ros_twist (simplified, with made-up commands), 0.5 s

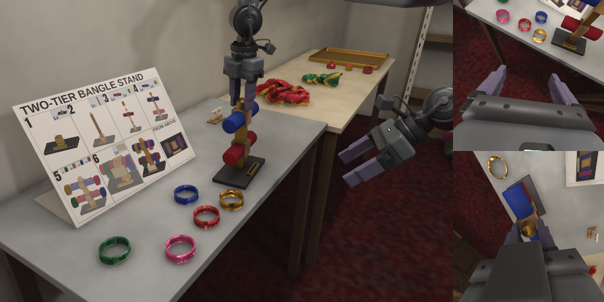R 509 7 216, 1 0 -100, 34 -94 0, 38. L 431 321 163, 56 -45 -69, -64 -77 -2, 88. Base. Camera 960 745 532, -42 -77 -47, -88 48 1

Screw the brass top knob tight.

right_twist: {linear: {x: -0.001, y: 0.001, z: 0.000}, angular: {x: 0.00, y: 0.00, z: 2.05}}
right_gripper: {position: 0.038}
left_twist: {linear: {x: 0.000, y: 0.000, z: 0.000}, angular: {x: 0.00, y: 0.00, z: 0.00}}
left_gripper: {position: 0.088}
cmd_vel: {linear: {x: 0.000, y: 0.000}, angular: {z: 0.000}}
